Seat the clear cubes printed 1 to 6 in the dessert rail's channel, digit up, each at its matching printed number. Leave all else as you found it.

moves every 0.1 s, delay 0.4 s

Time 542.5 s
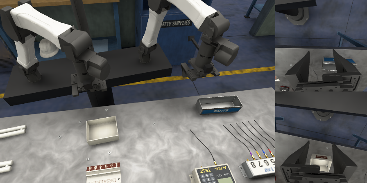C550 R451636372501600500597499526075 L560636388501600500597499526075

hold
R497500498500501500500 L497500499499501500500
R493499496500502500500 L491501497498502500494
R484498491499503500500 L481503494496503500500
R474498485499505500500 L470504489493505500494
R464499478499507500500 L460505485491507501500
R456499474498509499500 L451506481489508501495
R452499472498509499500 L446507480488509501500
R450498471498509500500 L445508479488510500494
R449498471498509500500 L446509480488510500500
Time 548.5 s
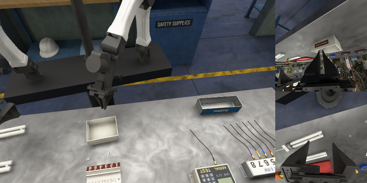C550 R380633332499600493598500478075 L464644344481574435596500472008

L513510448502485501500
L512512449501486501500
L511512449501486501500
L511513452502487501500
L512513456502488501500
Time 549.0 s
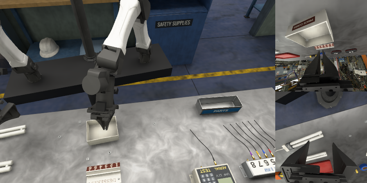C550 R380633332499600493598500478075 L470643319494575434600502493008

L510514466502491501500
L508513476501493501500
L506512484501495500500
L504511489501496500500
L503511493
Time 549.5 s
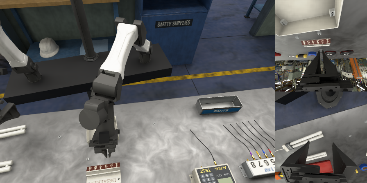C550 R380633332499600493598500478075 L475647297505575434599504513008

L502510496501498500500
L502507499
hold
hold
hold
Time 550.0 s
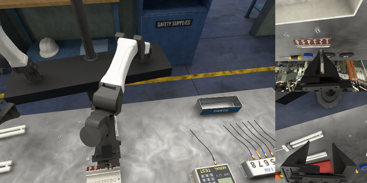C550 R380633332499600493598500478075 L476652290509576435598505519008

L500504500500501499500
L498505501500502498500
L498506501499503498500
L500505500499502498500
L501504498
L502505498
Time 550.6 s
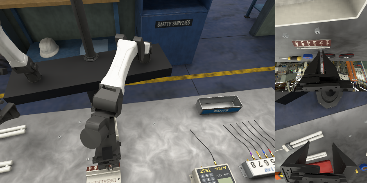C550 R380633332499600493598500478075 L476653290509576436598505519008

L502506498
hold
L501505500
hold
hold
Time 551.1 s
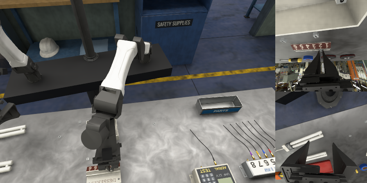C550 R380633332499600493598500478075 L476655290509575435599503516008

hold
L501503500500500500510
L501503500500500500509
L500502500
hold
L501500501
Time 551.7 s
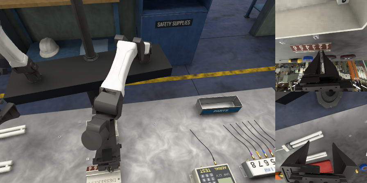C550 R380633332499600493598500478075 L476656290509575435599503517008

L502495501
L501488502
L499480503
L494477509
L486478517
L476481527500500499500
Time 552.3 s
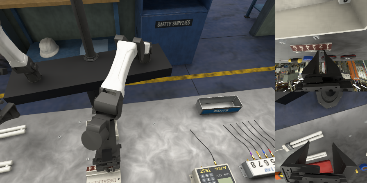C550 R380633332499600493597500478075 L476656289509575434599503517017

L469486536501499499500
L466488541
L464490543500498499500
L463492545499498499503
L463493548
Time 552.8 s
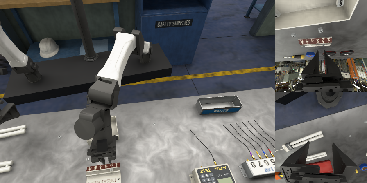C550 R380633332499600493598500478075 L471648295509575435599502516017

L463495550500498500500
L464496548
L466502546500498499500
L469509542
L475517534
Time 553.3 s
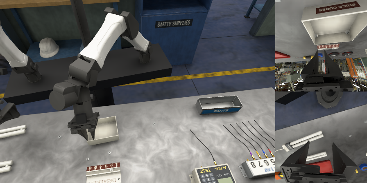C550 R380633332499600493598499478075 L455644316511576436598500518020

L483523522
L491522511
L496518504
L499512502
hold
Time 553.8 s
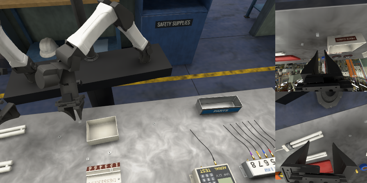C550 R380633332499600493598499478075 L439647336513576436598500519020

L500503499
hold
hold
L501503499499499500500
L501506498499498500500
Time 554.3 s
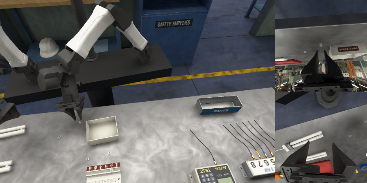C550 R380633332499600493597499478075 L437653339513576436598500519020

L501511498
L501512499
L501510499
L501507498
hold
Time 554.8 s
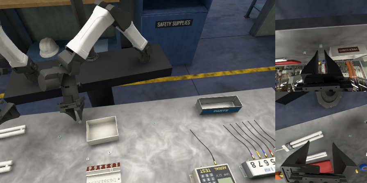C550 R380633332499600493597499478075 L437655339513576436598500520020

L500503499
hold
hold
L501501499500500499480
hold
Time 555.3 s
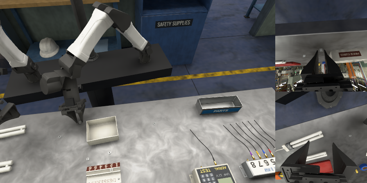C550 R380633332499600493598499478075 L437658339514576436598500521020

hold
hold
hold
hold
L501496500
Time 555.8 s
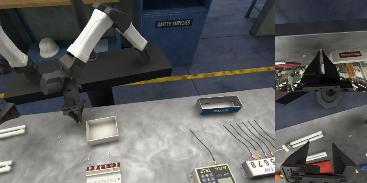C550 R380633332499600493598499478075 L437659338514576436598500520008

L501489500
L503477498
L506466494499499500500
L514462484499500501500
L524465475500501501500
L532475466500501502500
L536486462500502502500
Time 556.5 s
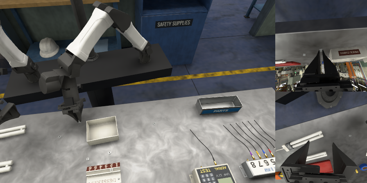C550 R380633332499600493598499478075 L437655338514576437598499521008

L538496460500502503500
L538503459500502503500
L539508459
L539510459500502502500
L538511460500502503500
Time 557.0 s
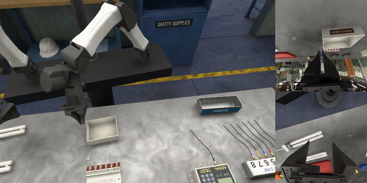C550 R380633332499600493598499478075 L448642326512576436598502520008

L536512460500502503500
L534513463500502503500
L531514466
L525514473
L520513479500501501500
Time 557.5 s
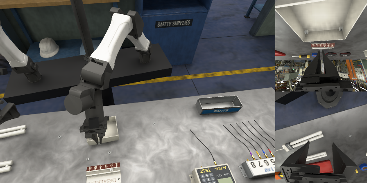C550 R380633332499600493598499478075 L466645308507576436598506518008

L513512487
L507510493
L504506496
L501503498
hold
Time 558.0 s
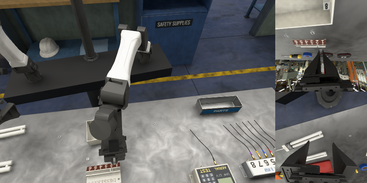C550 R380633332499600493598499478075 L479651293504576435598509516008

hold
L498503499500501501500
L496504499499502501500
L496505499
L498506499499501500500
L499505498
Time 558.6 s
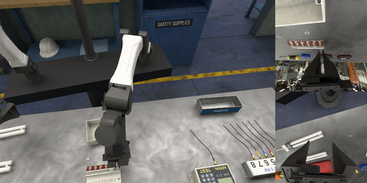C550 R380633332499600493598499478075 L481653292503577436598509516008

L501505498
L501506498
L501506499
hold
hold
